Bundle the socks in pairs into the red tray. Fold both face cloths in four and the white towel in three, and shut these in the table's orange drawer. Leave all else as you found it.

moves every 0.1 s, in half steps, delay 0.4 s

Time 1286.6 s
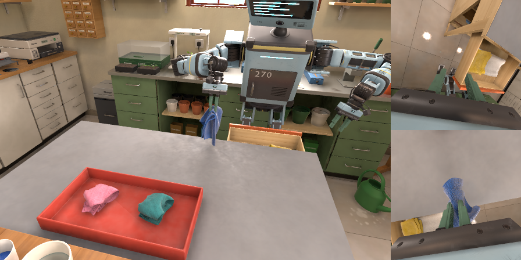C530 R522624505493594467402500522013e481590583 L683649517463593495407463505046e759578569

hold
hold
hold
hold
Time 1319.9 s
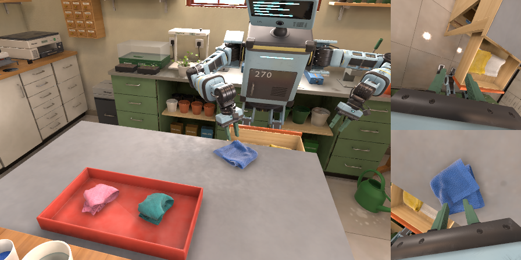C530 R545646482526597497413522456034e504596556 L683649517463593495407463505046e759578569

R478508492510528480500
R480508492510526480497
R482508491511526482500
R486508489511526484500
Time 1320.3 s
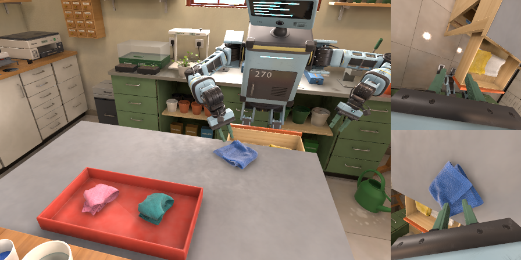C530 R539647481538593495410536477030e502598558 L683649517463593495407463505046e759578569

R489512488511524484500
R491514487509524482500
R493520487504526481500
R493528487499530482497
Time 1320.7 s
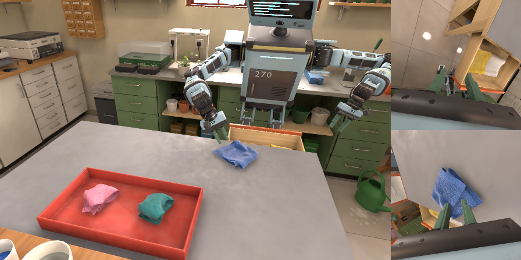C530 R535648479550587494413550498027e502600559 L683649517463593495407463505046e759578569

R493534487493530483500
R493534487491530483500
R495532487491526483500
R496528489493522485500e492524524
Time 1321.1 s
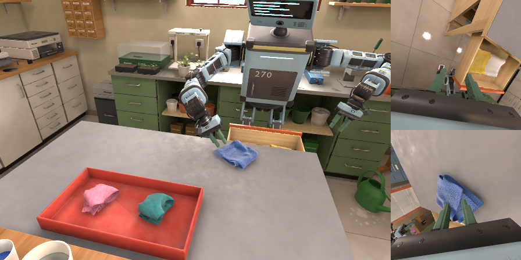C530 R533652476560579487424561520027e503605560 L683649517463593495407463505046e759578569

R497516494495512493500e494510513
R498506498498504498500
hold
hold
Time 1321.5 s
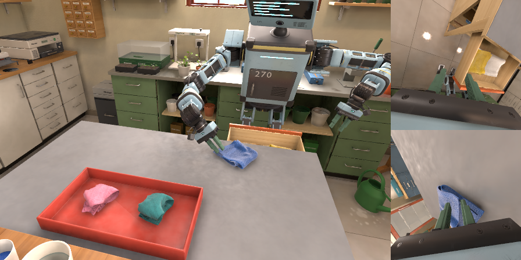C530 R531659474564571471435570530024e501611565 L683649517463593495407463505046e759578569

R502504500
R502506498
R501510496
R499510496
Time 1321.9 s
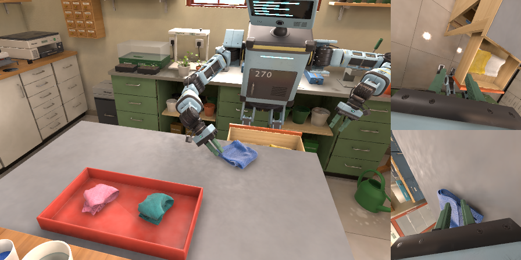C530 R531661473565568466439573532024e501612567 L683649517463593495407463505046e759578569

R499510496
R502508498
R500504498
hold
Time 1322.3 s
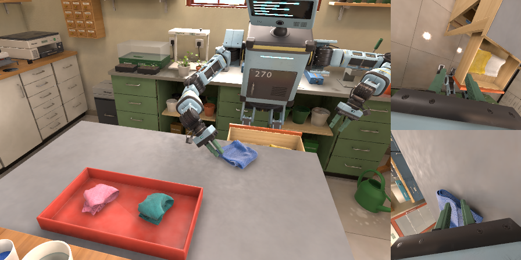C530 R531662472565568466439573531024e502612567 L683649517463593495407463505046e759578569

R500500500
hold
hold
R500502500
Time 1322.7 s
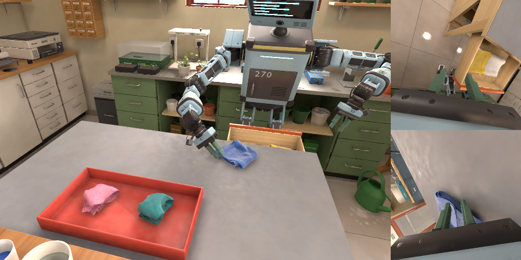C530 R531664472565568466439573531024e503613566 L683649517463593495407463505046e759578569

R500506500
hold
hold
hold
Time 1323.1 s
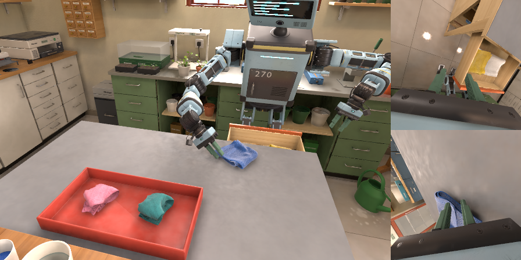C530 R531664472565568466439573531024e503613566 L683649517463593495407463505046e759578569

R500502500
R500504500
R500504500
hold
hold
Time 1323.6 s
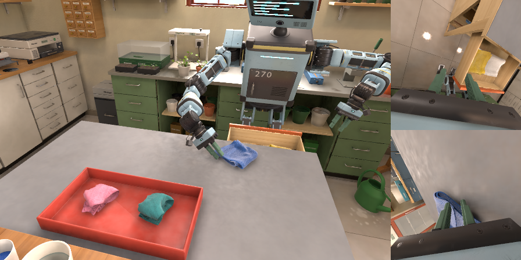C530 R531665472565568466439573531024e503613566 L683649517463593495407463505046e759578569

R500504500
R500506500
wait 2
R502500500500500500503
R504496499
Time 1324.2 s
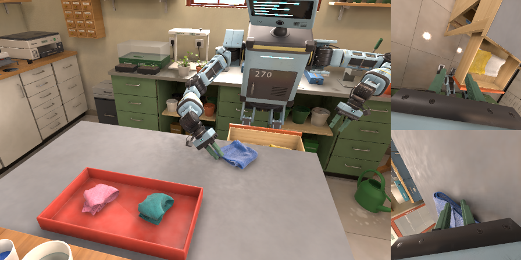C530 R531665472565568466439573531024e503613565 L683649517463593495407463505046e759578569

R506492497
R506490497
R507492497
R509496496
R511498496
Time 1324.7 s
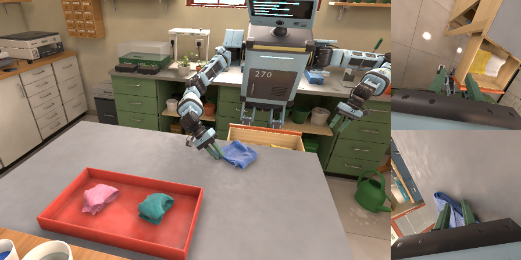C530 R532665472565568466439573531026e503613565 L683649517463593495407463505046e759578569

R511498496
R511500494
R513500493
R511500494
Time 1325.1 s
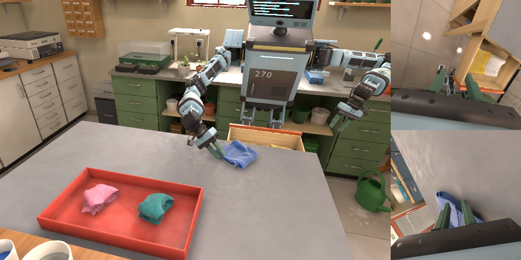C530 R533664471565568466439573531026e504613565 L683649517463593495407463505046e759578569

R511500494
R511500494
R513500495
R511498496
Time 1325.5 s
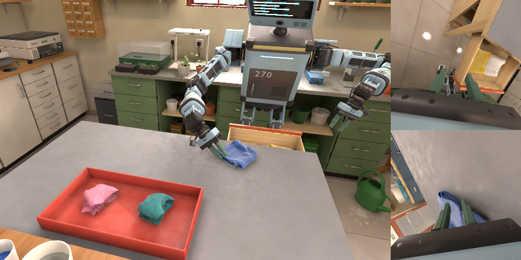C530 R536663470565568466439573531026e505613564 L683649517463593495407463505046e759578569

R509500496
R506500497
hold
hold
